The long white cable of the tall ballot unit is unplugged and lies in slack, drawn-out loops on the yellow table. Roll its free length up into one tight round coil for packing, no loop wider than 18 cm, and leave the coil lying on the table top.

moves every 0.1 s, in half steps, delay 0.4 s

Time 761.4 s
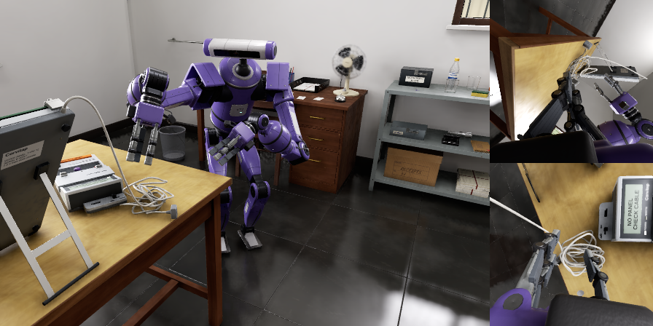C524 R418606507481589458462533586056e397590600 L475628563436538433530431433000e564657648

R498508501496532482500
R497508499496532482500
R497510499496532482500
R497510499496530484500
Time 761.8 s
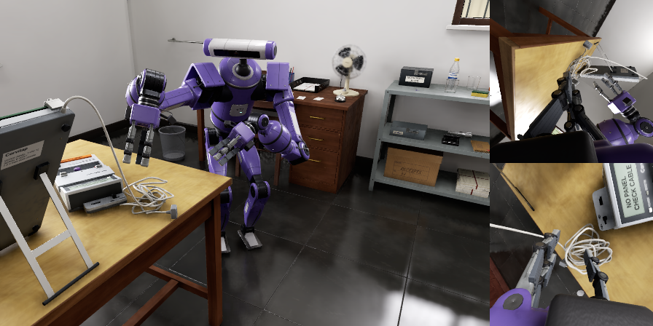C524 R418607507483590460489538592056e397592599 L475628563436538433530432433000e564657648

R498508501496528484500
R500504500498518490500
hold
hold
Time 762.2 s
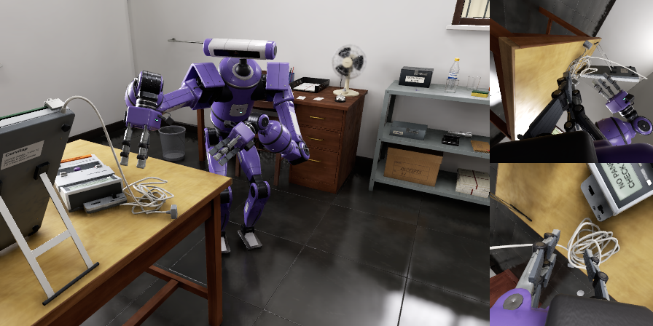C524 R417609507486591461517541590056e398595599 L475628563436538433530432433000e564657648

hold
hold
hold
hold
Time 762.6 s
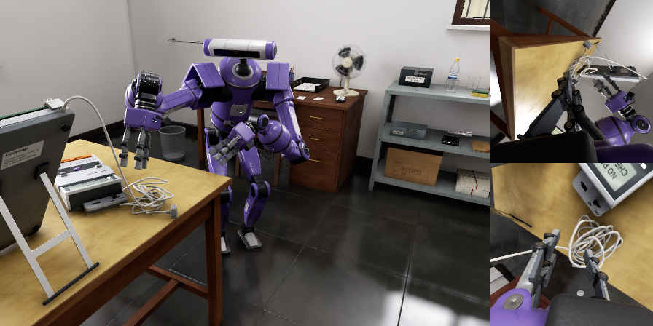C524 R417610507487592462529540587056e399596598 L475628563436538433530432433000e564657648

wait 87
R500500500500502500528
R505502502501512497500
R511506507503522497500
R514508508503526497500
R513508506503528497500
R510512505503524497500
R507516502504520499500
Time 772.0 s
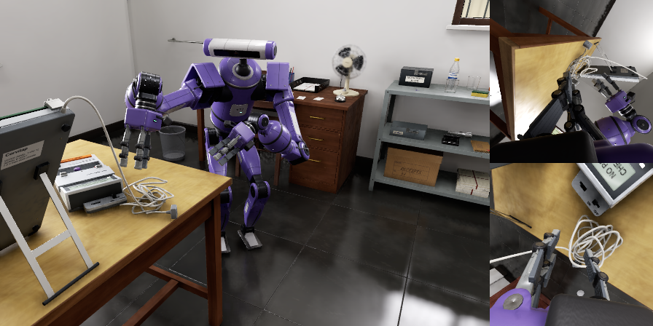C524 R417610507487592463532540586060e400596598 L475628563436538433530431433000e564657648

R502522499502516499500
R498528494502510499500e502504499
R495534491502506499500
R492536490502504499500
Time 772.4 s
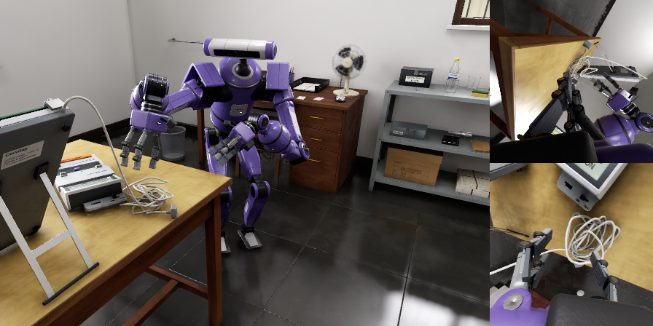C524 R420612509482593468549537579084e404598596 L475628563436538433530432433000e564657648

R492540490
R491540488501502502500
R492538490
R492536490500502500500
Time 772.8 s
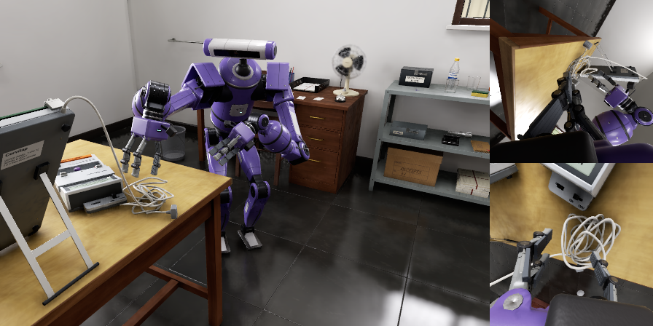C524 R420618508480594471557535575084e405599595 L475628563436538433530432433000e564657648

R493534492
R493532492
R496518495500500500500
hold
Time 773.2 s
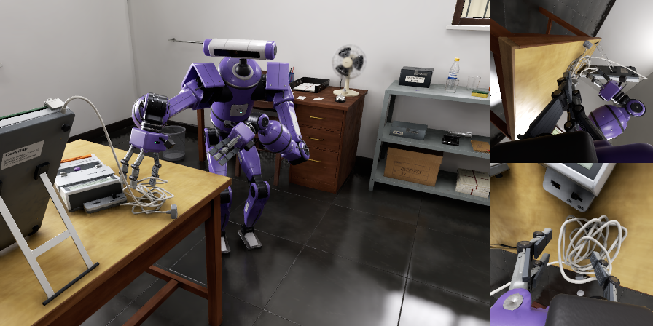C524 R418627505479594473558535574084e406602595 L475628563436538433530432433000e564657648

hold
R501500502500500500460
R500500500500500500460
R500500500500500500460
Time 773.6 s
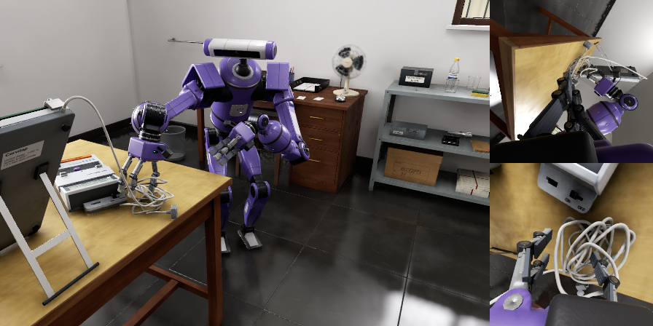C524 R417633504479594473558534574084e406605596 L475628563436538433530432433000e564657648

hold
hold
R500500500500500500460
R500500500500500500460
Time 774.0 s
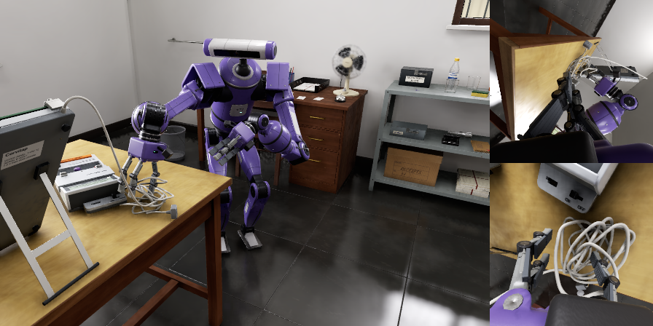C524 R417633504479594473558534574084e406605596 L475628563436538433530432433000e564657648

R500500500500500500490
R500500500500500500490
R500500500500500500490
R500500500500500500490
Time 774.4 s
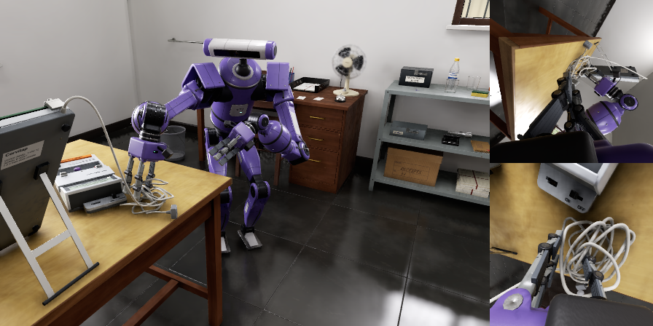C524 R417633504479594473558534574044e406605596 L475628563436538433530432433000e564657648

R500500500500500500490
R500500500500500500490
R500500500500500500490
R500500500500500500490
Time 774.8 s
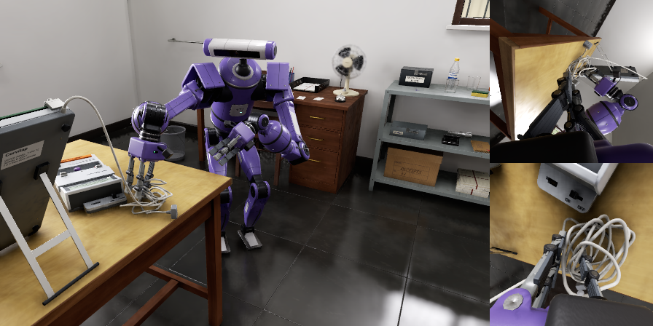C524 R417633504479594473558534574034e406605596 L475628563436538433530432433000e564657648

R500500500500500500490
R500500500500500500490
R500500500500500500492
R500500500500500500492
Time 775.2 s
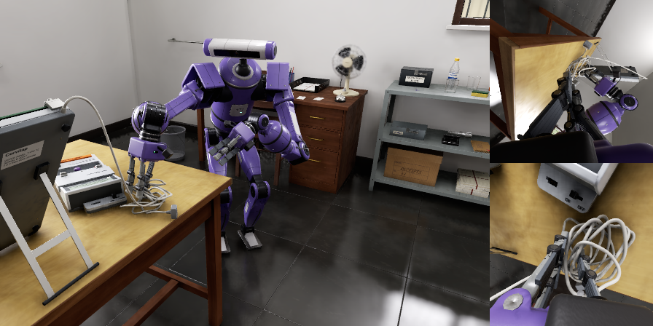C524 R417633504479594473558534574024e406605596 L475628563436538433530432433000e564657648

R500500500500500500492
R500500500502500499493
R500502500502500499493
R500502500500500500493
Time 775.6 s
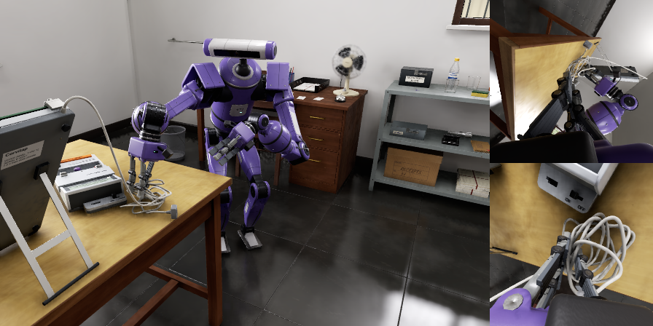C524 R417633504479594473558534574015e406605596 L475628563436538433530432433000e564657648

hold
R500500500500502500494
R500500500499502498494
R500500500499500498494
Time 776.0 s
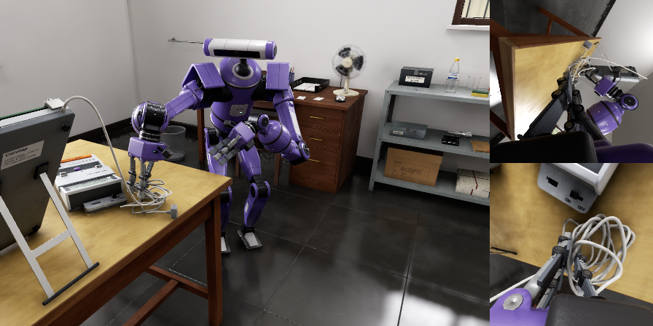C524 R417633504479594474558534574012e406605595 L475628563436538433530432433000e564657648

hold
hold
hold
hold
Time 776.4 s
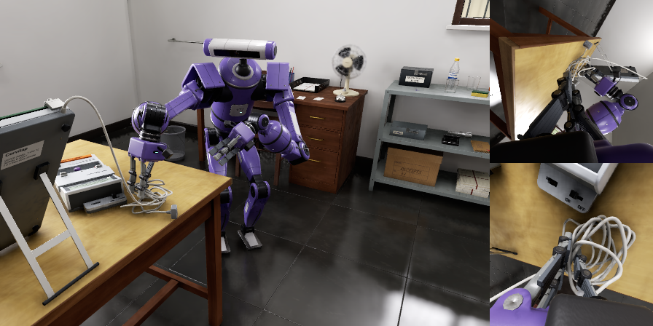C524 R417633504479594473558534574011e406605595 L475628563436538433530432433000e564657648

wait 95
R497510497504500499500
R495522493505500496500
R495526491505500496500
R493524492505500496500
R493524492505500496500
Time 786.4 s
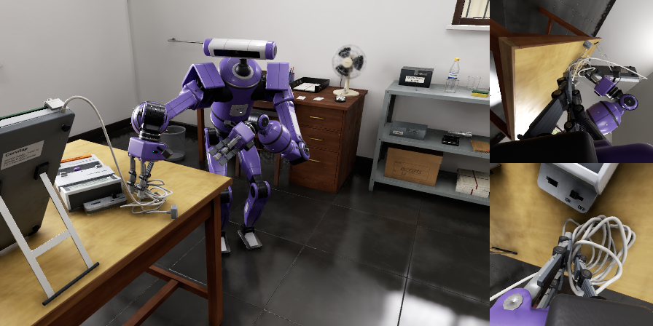C524 R417633504479594473558534574011e406605596 L475628563436538433530432433000e564657648

R493526492505500496500
R492526490505500496500
R492524490505500496500
R496514495
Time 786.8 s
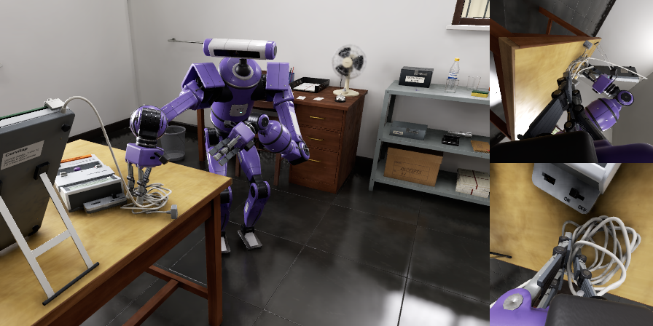C524 R415638502482596477559529575011e409605594 L475628563436538433530432433000e564657648

hold
hold
hold
hold
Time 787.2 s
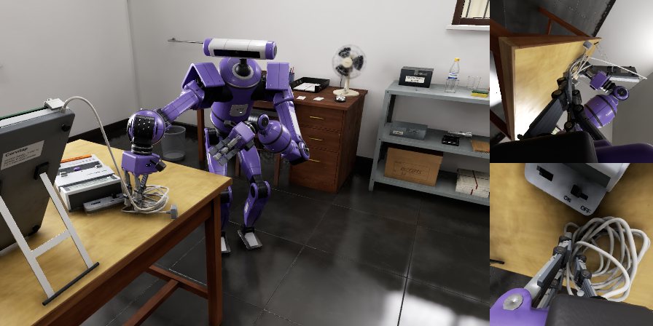C524 R414643500485597481560524576011e412604592 L475628563436538433530431433000e564657648

hold
hold
hold
hold
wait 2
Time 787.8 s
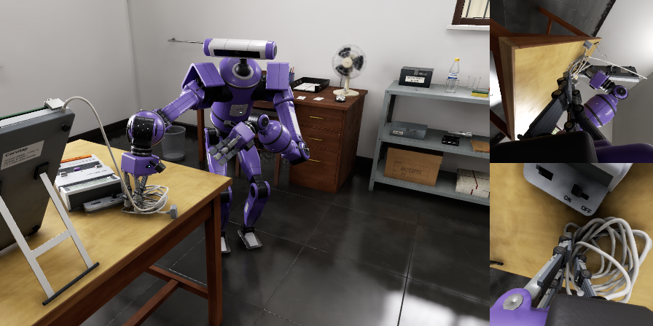C524 R414643500485597481560524576010e412604592 L475628563436538433530432433000e564657648

hold
hold
hold
hold
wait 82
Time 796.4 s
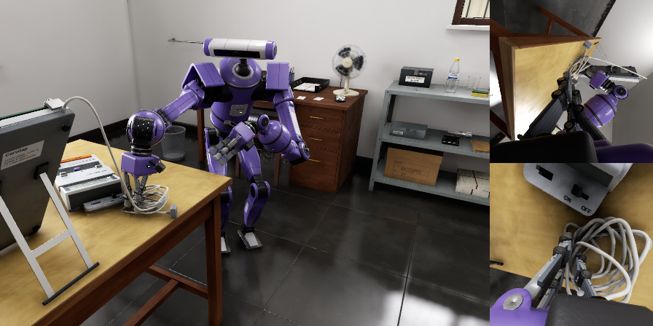C524 R414643500485597481560524576010e412604592 L475628563436538433530432433000e564657648

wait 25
L476500475491504493500
L449498448482510485500
L437498440479512482500
L442498440479512482500
L442496440479514482500
L440496441479514482500
L440498441477512485500
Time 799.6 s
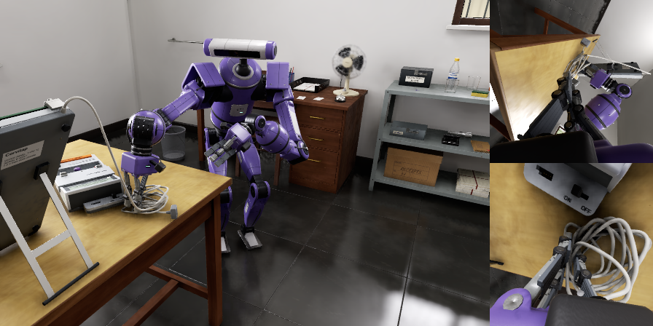C524 R414643500485597481560524576010e412604592 L470627558436537433523426437000e562654643

L442498440477512485500
L442496440479512482500
L441496443479514482500
L443500444479512484500
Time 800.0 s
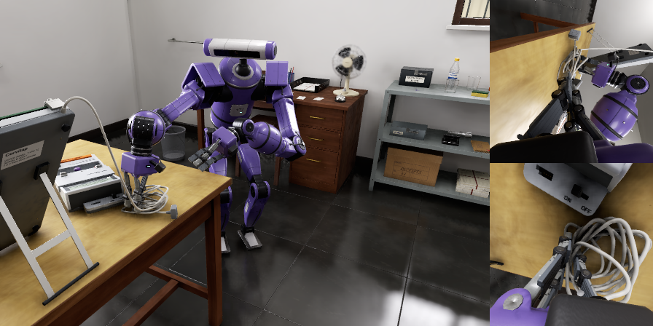C524 R414643500485597481560524576010e412604592 L457627544434535434507415448000e556645632

L448502447482510485500
L453506453486508486500
L460510459491506488500
L466514466494504489500
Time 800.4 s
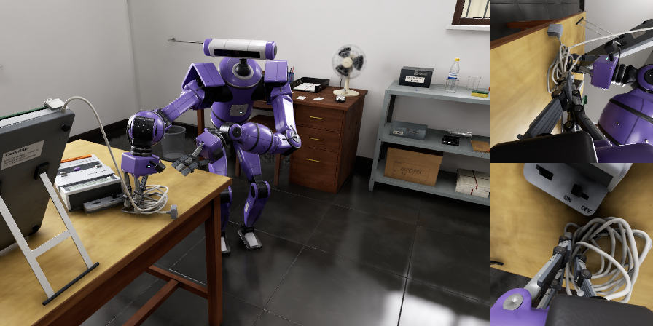C524 R414643500485597481560524576010e412604592 L444626531431533435491407463000e548633622

L473518472497502491500
L478524480500502494500
L484528485500500496500
L489528487502500495500
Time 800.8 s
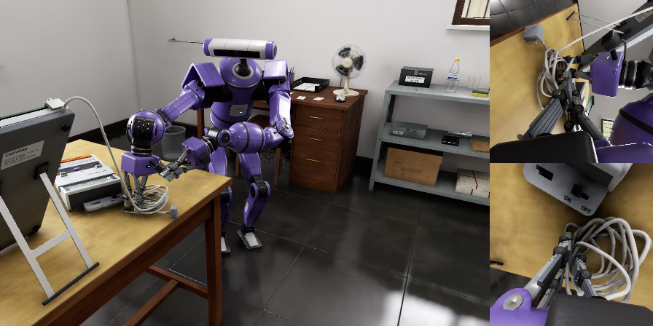C524 R414643500485597481560524576010e412604592 L434627520430533436480406474000e537622617

L490530491
R500502500 L493530492503500497500
L493532492503500497500
L491530493503500497500
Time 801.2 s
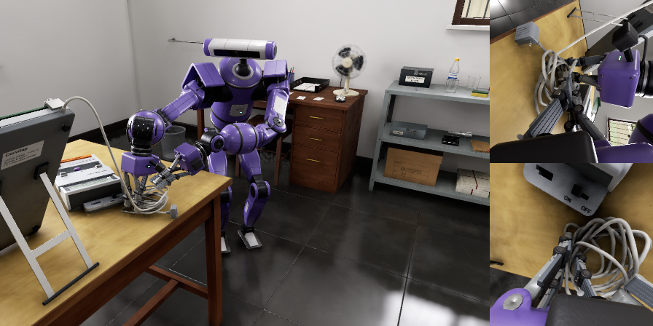C524 R414643500485597481560524576010e412604592 L429632515431536437474407475000e530616615

L491530493503500497500
L494518496
hold
hold
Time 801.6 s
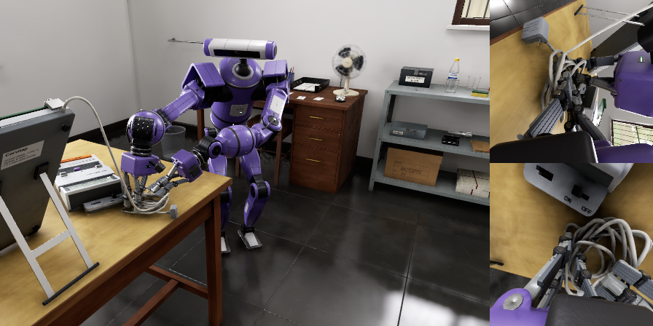C524 R414644500485597481560524576010e412604592 L427638513432539438472408473000e525615616

hold
hold
hold
hold
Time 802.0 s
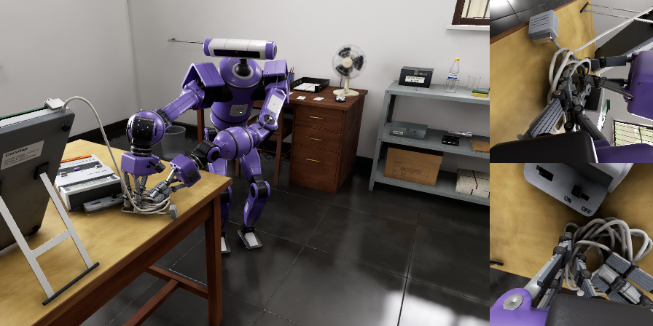C524 R414643500485597481560524576010e412604592 L427642513433541438471409472000e521614616

hold
hold
hold
hold
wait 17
